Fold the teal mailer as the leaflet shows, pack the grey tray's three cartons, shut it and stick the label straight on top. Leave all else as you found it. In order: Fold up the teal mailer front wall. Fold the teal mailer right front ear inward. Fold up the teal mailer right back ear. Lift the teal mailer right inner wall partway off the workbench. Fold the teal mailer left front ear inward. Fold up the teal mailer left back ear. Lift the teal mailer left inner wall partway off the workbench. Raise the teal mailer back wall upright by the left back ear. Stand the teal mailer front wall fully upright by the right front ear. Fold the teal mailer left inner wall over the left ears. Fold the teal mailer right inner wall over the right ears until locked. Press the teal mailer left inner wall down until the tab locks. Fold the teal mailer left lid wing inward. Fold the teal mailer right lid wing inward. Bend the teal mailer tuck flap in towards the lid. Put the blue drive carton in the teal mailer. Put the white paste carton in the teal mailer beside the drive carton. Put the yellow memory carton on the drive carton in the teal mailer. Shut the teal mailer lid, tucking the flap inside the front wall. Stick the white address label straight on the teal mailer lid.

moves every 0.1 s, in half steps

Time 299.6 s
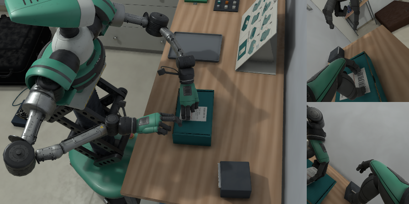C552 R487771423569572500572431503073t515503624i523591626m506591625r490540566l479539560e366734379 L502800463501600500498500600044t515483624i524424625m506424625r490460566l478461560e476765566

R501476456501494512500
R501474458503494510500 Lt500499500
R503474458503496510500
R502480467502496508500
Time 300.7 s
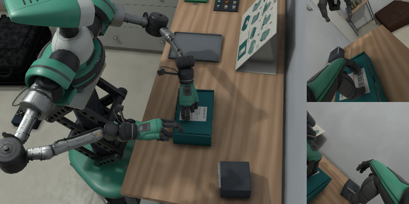C552 R487765414563578504578437506073t515503624i523591626m506591625r490540566l479539560e359731381 L502800463501600500498500600044t515483624i524424625m506424625r490460566l478461560e475765566

R498500501 Lt501498500
Lm501498502
hold
Lt502498500
L498504501
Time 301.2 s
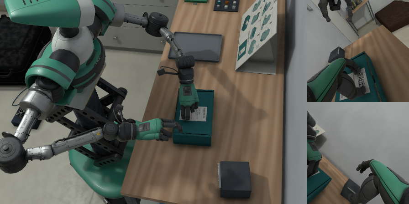C552 R487765414563578504578437506073t515503624i523591626m506591625r490540566l479539560e359731381 L502800463501600499498501600043t515482624i524424625m507425625r490460566l478461560e475765566

L499470502
L501432510501500502500t500503500i500498500m500495501
L505416534498492499500t499509500i500492500m500492499e509466535
L507428564494484500500t499510500i500491500m499492499
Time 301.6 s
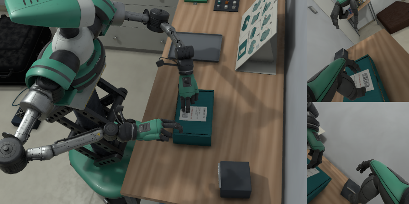C552 R487766413563578504578437506073t515503624i523591626m506591625r490540566l479539560e359731381 L502788467501600498495502600053t516487624i524419625m507418626r490460566l478461560e477761569

L507450589492480500500
L509464599491478498500
L510474601491476498500
L509474599491474498500
